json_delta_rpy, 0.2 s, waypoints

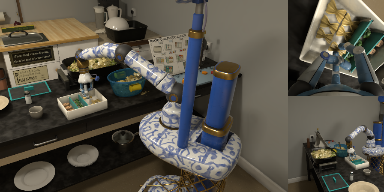R 623 57 886, -20 9 -98, 40 92 1, 23, tips 0 28 102, 13 8 146, -14 7 147. Base. Camera -399 1057 1690, 46 -74 -50, -84 -54 2

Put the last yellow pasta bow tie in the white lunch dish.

{"arm": {"position": {"x": 1.1, "y": 2.4, "z": -20.9}, "rotation": {"roll": -0.8, "pitch": -0.6, "yaw": 0.3}, "grip": 0.07, "thumb": {"thumb_x": 0.0, "thumb_y": 0.1, "thumb_z": 0.9}, "index": {"index_x": -4.7, "index_y": -0.1, "index_z": -1.5}, "middle": {"middle_x": 4.6, "middle_y": -0.7, "middle_z": -1.6}}}
